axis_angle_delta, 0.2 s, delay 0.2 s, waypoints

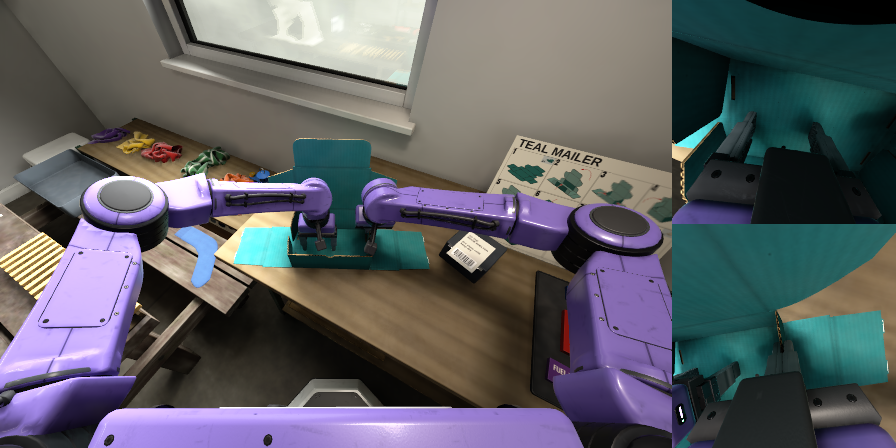R 553 -99 70, 38 -1 -93, -2 -100 0, 3. L 528 50 15, 0 0 -100, -2 -100 0, 76. Base. Head 0 52. Camera 121 -1 636, 62 0 -79, 0 -100 0

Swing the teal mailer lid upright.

right position: -0.6 0.2 -1.5; rotation: 0.12 0.78 0.62 1.0; gripper: 0.3
left position: 0.1 0.1 -0.6; rotation: -0.21 0.38 0.90 1.0; gripper: 7.6
base: 0.0 0.0 0.1
